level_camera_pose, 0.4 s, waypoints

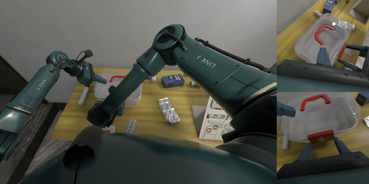R -112 497 324, 5 72 70, 100 0 -7, 72. L -171 435 418, 61 76 22, 33 1 -94, 0. Base. Head -19 51. Camera 1348, 0 78 63, 100 0 0
R472624331505572570600500493072 L457609355561576522533501406000 B500500500 E500500

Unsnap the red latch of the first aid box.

R472621329505571570600500493062 L457611355560577522533500406000
